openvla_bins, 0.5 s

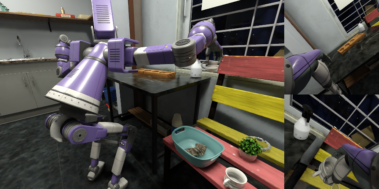R 434 -197 806, 3 94 34, 89 -18 42, 57, tips 16 10 125, 22 82 125, 4 82 126, -13 76 122. L -521 -362 1222, 32 81 48, -78 52 -35, 88, tips 15 5 125, 21 -98 126, 4 -98 125, -12 -99 122. Base. Camera 551, -3 -94 -33

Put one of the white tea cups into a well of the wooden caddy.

128 128 128 128 128 128 113 128 128 128 128 128 128 128 128 128 128 128 128 128 128 128 128 128 128 236 128 128 128 128 128 128 128 128 128 128 128 128 150 180 183
